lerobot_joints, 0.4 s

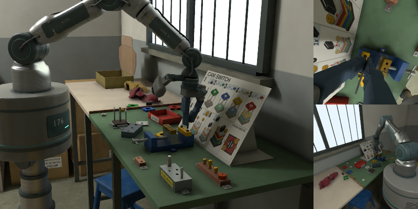R joints -12 55 76 -3 51 -120, 672 126 101, -4 -5 -100, -72 -69 6, 4. Torso joints 246. Base. Camera 1056 -1119 509, -37 90 -25, 92 38 1
{"j1.pos": -11.9, "j2.pos": 55.2, "j3.pos": 76.4, "j4.pos": -2.7, "j5.pos": 51.1, "j6.pos": -120.3, "grip.pos": 4, "t1.pos": 245.8, "forward.pos": 0.0, "left.pos": 0.0, "turn_left.pos": 0.0}

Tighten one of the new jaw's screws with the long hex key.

{"j1.pos": -11.7, "j2.pos": 56.1, "j3.pos": 76.1, "j4.pos": -2.5, "j5.pos": 50.3, "j6.pos": -117.0, "grip.pos": 0, "t1.pos": 245.9, "forward.pos": 0.0, "left.pos": 0.0, "turn_left.pos": 0.0}
